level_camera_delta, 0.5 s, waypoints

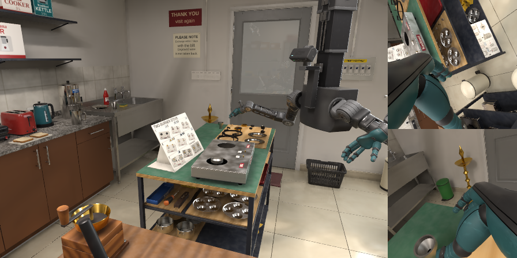R 336 513 2370, -75 65 12, 15 -1 99, 49, tips 15 3 125, 15 91 125, 6 44 74, -10 40 66. L 665 391 981, -62 64 -45, 25 -38 -89, 96, tips 15 12 123, 21 -106 124, 4 -106 125, -13 -107 122. Base. Camera 1496, 0 26 97, 100 0 0

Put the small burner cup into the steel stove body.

R420560499500500500499t500501500i500499499m501500500r500500500 L500500500 B500500500
